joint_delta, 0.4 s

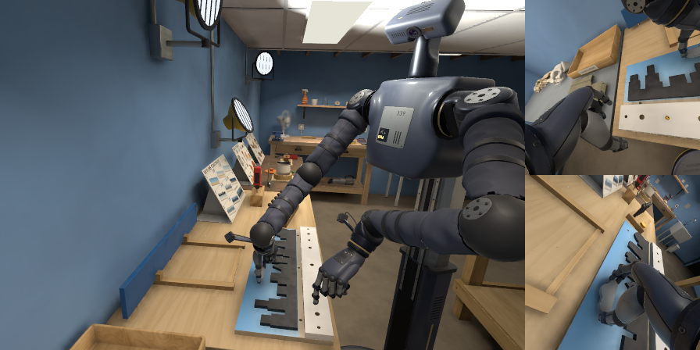R joints 41 -4 -63 42 22 -104 155, 483 -97 35, -1 1 -100, -37 -93 -1, 65, tips 14 6 124, 24 85 125, 6 86 125, -10 43 56, -22 42 51. L joints 57 43 -117 124 4 -82 117, 361 159 123, 0 0 -100, -98 -17 0, 52, tips 15 -1 125, 15 -92 126, 6 -44 74, -10 -40 66, -22 -39 60. Torso joints 931. Base. Camera 704 700 614, -25 -93 -27, -97 25 4

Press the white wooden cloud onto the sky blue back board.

R500497500492499505499485t502520499i499491500m500490499r500500500l500500500 L500500500500500500500499t500500500i500499500m500500499r500499499l500500500 B500500500
